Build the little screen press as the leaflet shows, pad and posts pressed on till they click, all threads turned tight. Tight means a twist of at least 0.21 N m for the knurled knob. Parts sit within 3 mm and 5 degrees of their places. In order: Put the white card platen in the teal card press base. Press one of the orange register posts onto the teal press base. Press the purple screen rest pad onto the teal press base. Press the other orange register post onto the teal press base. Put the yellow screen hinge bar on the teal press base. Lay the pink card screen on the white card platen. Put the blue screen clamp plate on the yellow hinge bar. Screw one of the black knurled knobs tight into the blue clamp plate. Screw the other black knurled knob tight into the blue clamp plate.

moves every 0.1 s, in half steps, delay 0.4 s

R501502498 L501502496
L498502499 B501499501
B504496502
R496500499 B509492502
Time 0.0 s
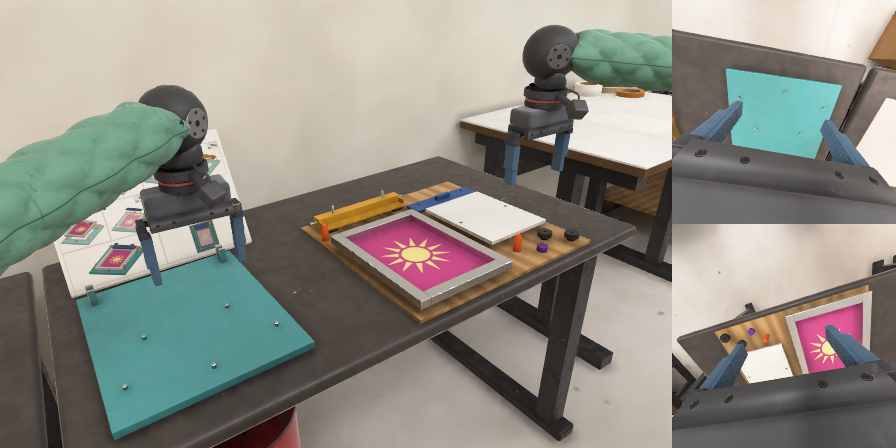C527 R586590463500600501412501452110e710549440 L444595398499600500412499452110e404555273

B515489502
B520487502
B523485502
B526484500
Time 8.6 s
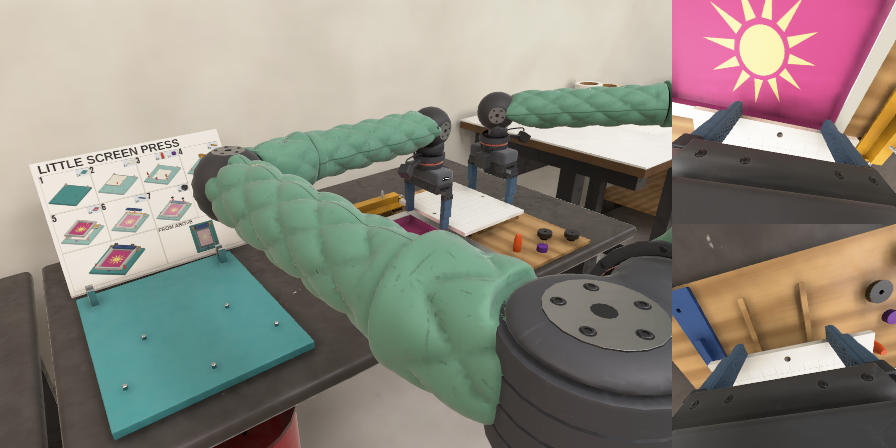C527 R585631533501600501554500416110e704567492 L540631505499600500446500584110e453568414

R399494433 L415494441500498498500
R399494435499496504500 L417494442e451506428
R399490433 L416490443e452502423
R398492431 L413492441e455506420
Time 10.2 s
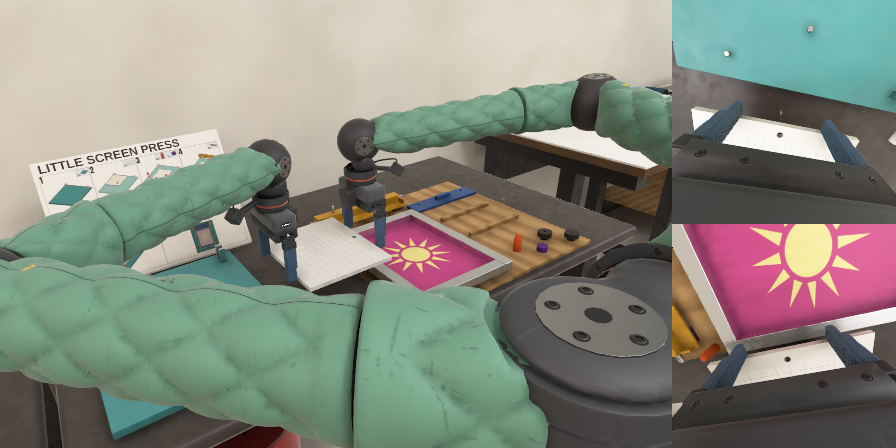C527 R503630483502600500554499416110e627565503 L459630455499600500446499584110e409568339

R401494432 L416492443e499500438
R401492432 L416492443500498498500e500502444
R401494434 L418494444e501508448
R401492434 L416492445e504504450
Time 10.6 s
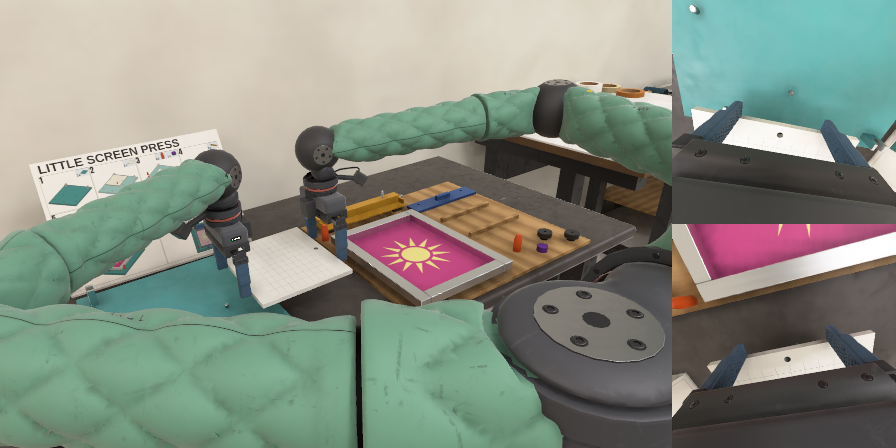C527 R483630471502600500555499416110e606566498 L439630443499600500445499584110e406569321

R401494432 L416492443e504502451
R405496433500498506500 L420494446
R427506448 L442508459
R450516463 L465516476
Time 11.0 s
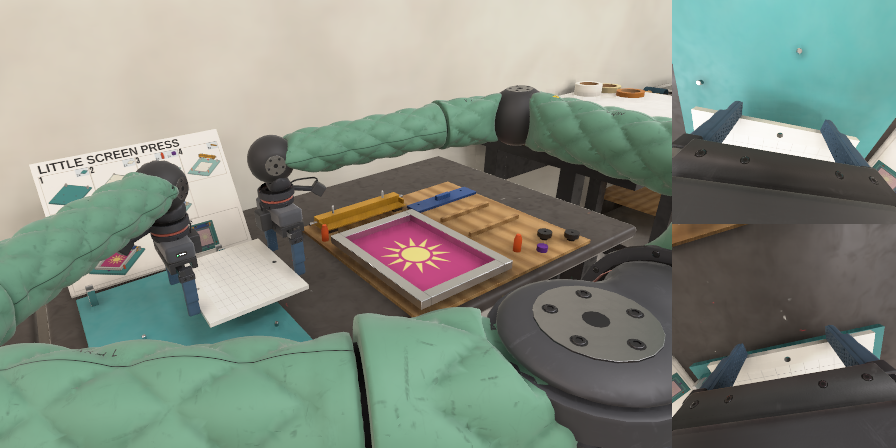C527 R462629459502600500555499416110e584566489 L418630430499600500445499584110e406568305

R474512480 L488510493
hold
hold
R496494491
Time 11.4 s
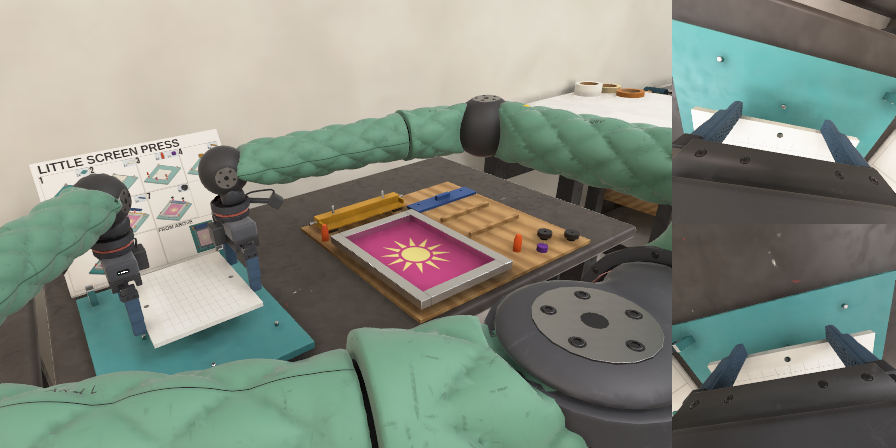C527 R444630448502600500555499417110e567568478 L400631419499600500445500583110e407569293

hold
hold
hold
hold
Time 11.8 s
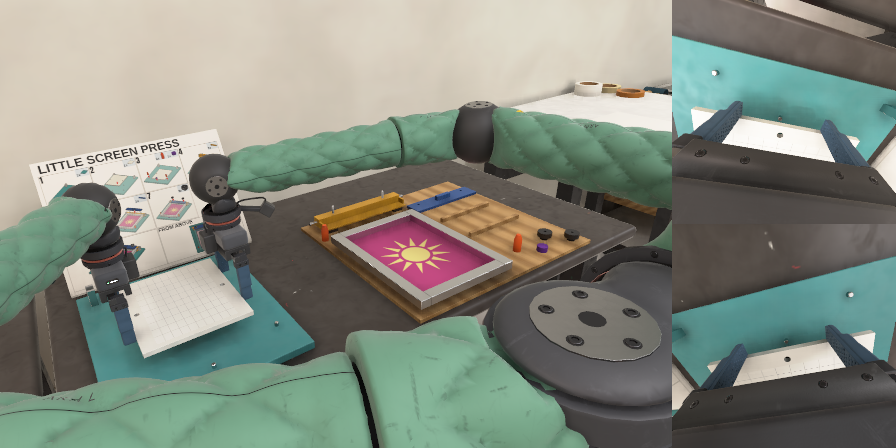C527 R441633446502600500555499417110e564570476 L397633418499600500445499583110e407569291

hold
hold
R498512492e489512490 L514512505
R499528494 L514528507e497508519
R499534494 L514536505
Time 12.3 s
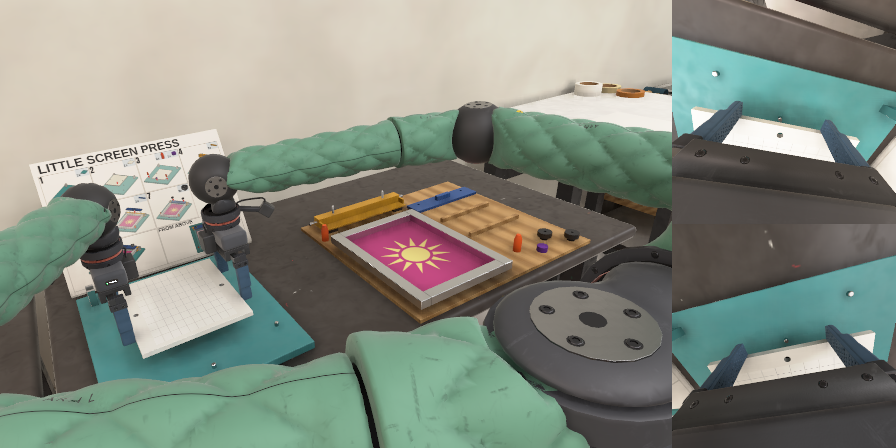C527 R441633446501600500555499417110e564570475 L397633418499600500445499583110e407570291

R496532493 L512532505
R498526492 L511524503
R496514493501498504500 L511512503
R496510491 L511510503
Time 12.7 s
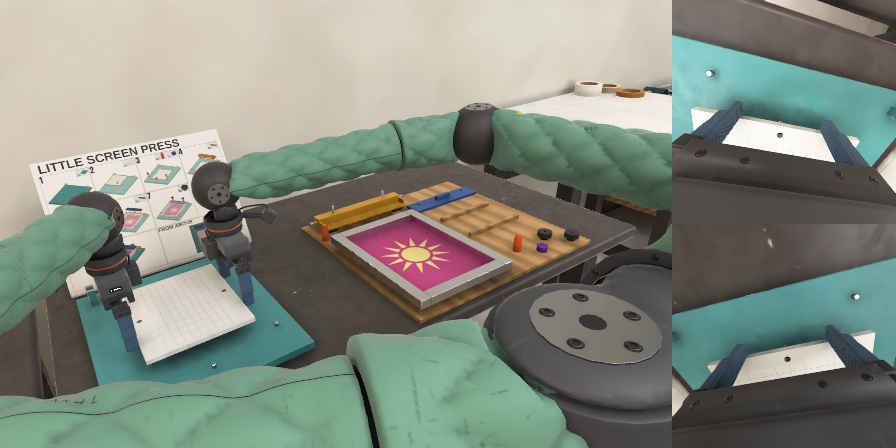C527 R441637447502600500555499417110e564571476 L397637418499600500445499583110e407571292

R496508491 L511510503
R496504491
hold
hold
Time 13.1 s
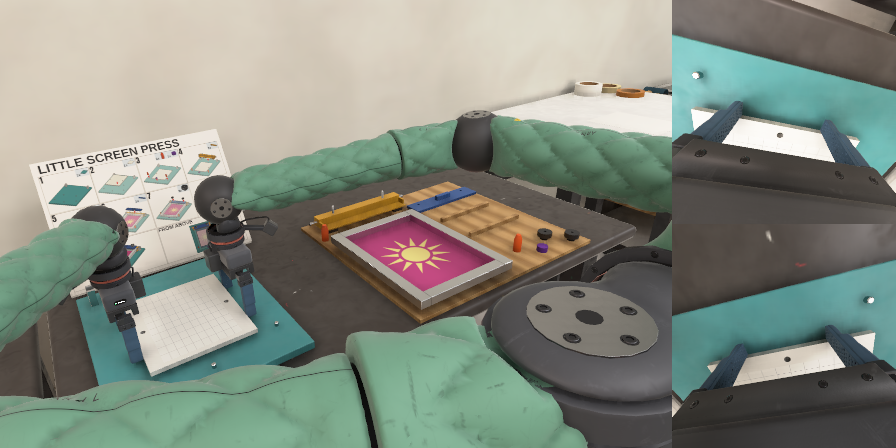C527 R441643447502600500556499417110e564574475 L398643418499600500444499583110e407572292

R503498497 L504498501
R508494500 L499494496
R507476502 L497476497
R504454501 L500454498
R504432499e493472496 L503432497e499498513
